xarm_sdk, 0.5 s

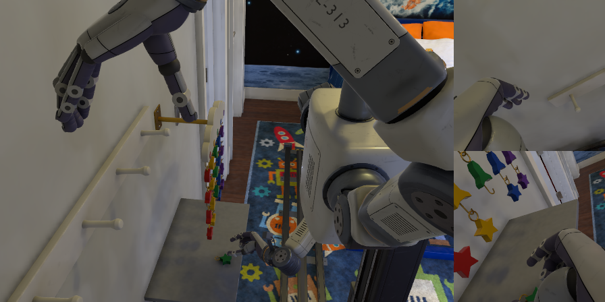R 299 -263 82, 91 -13 -41, -14 -99 -1, 32, tips 15 14 125, 15 79 126, 6 44 74, -10 40 66, -21 39 59. L 413 368 921, 0 0 -100, -100 0 0, 96, tips 15 12 123, 21 -106 124, 4 -106 125, -13 -107 122, -28 -104 102. Base. Camera 310 763 1120, 1 -85 -53, -100 -1 0
right.set_servo_cartesian([298.5, -263.0, 82.2, -179.0, -66.1, -9.2])
right.set_gripper_position(284)
right.move_thumb(15.3, 14.2, 124.6)
right.move_index(15.2, 78.8, 125.8)
right.move_middle(6.4, 43.7, 74.3)
right.move_ring(-9.9, 40.3, 65.6)
right.move_little(-21.4, 38.7, 59.5)
left.set_servo_cartesian([413.2, 368.3, 921.2, -180.0, 0.0, -89.9])
left.set_gripper_position(850)
left.move_thumb(15.0, 12.0, 123.1)
left.move_index(21.1, -105.6, 124.2)
left.move_middle(4.0, -106.2, 125.3)
left.move_ring(-12.6, -106.9, 121.5)
left.move_little(-28.2, -104.4, 102.2)
base.move(0.0, 0.0, 0.0)

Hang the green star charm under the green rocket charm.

right.set_servo_cartesian([289.3, -263.8, 57.4, -179.4, -42.7, -9.4])
right.set_gripper_position(283)
right.move_thumb(15.4, 14.1, 124.6)
right.move_index(15.2, 79.0, 125.9)
right.move_middle(6.5, 43.7, 74.4)
right.move_ring(-9.9, 40.4, 65.5)
right.move_little(-21.2, 38.7, 59.5)
left.set_servo_cartesian([413.5, 368.5, 921.2, -180.0, -0.1, -89.9])
